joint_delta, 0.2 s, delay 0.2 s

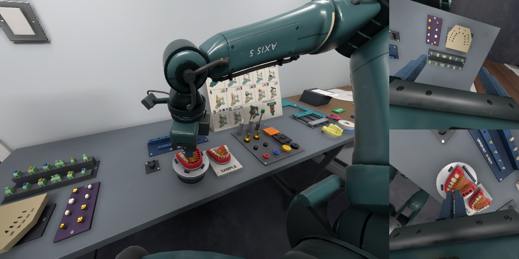R joints 138 34 -112 124 -62 79 19, 341 -118 106, 14 -7 -99, 86 -49 15, 5. L joints -15 139 41 95 139 -98 34, 380 269 257, 0 0 -100, 0 100 0, 110. Torso joints 261. Base. Head -23 35. Camera 110 -34 346, 75 -32 -57, -39 -92 0

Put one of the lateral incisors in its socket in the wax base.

R499499492529496487547502 B500500500
